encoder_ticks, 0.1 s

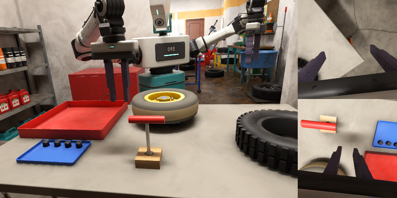R joints 106 56 -83 65 90 -112 -129, 509 -460 1034, 0 -1 -100, -66 -75 0, 32. L joints 121 44 -97 88 -68 105 -115, 468 252 1078, 0 0 -100, -34 94 0, 128. Torso joints 303. Base. Camera 1055 -658 1197, -84 46 -29, 50 87 -6
3250,2686,1103,2792,3066,775,581,32,3430,2549,941,3047,1276,3246,745,128,303,0,0,2048

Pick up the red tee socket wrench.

3249,2688,1103,2792,3066,777,579,32,3430,2546,940,3045,1276,3247,745,128,303,-3,0,2061
